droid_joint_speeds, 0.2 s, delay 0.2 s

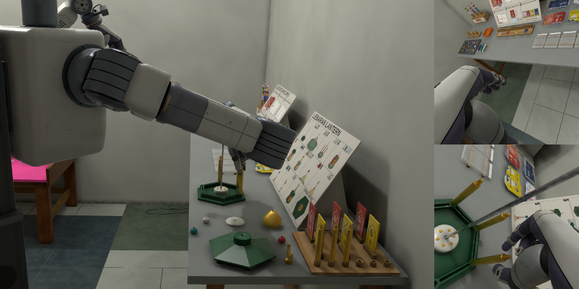R joints 62 38 -76 99 33 -67 41, 617 -144 101, 10 -19 -98, 94 34 3, 12, tips 15 28 124, 15 66 126, 6 44 74, -10 40 66, -21 39 59. L joints 64 64 -23 112 70 -104 31, 503 368 404, 0 0 -100, -100 0 0, 96, tips 15 12 123, 21 -106 124, 4 -106 125, -13 -107 122, -28 -104 102. Torso joints 696. Base. Camera -420 -868 528, 75 60 -27, 63 -77 4

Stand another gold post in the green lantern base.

[0.03, 0.35, 0.10, 0.24, 0.24, 0.12, -0.27, 0.88, 0.000, 0.000, 0.000, 0.000, 0.000, 0.000, 0.000, 0.000, 0.000, 0.000, 0.000, 0.000, 0.000, 0.000, 0.000, 0.01, -0.01, 0.00, 0.01, 0.00, -0.01, 0.01, 0.00, 0.000, 0.000, 0.000, 0.000, 0.000, 0.000, 0.000, 0.000, 0.000, 0.000, 0.000, 0.000, 0.000, 0.000, 0.000, 0.000, 0.000, 0.000, 0.00]
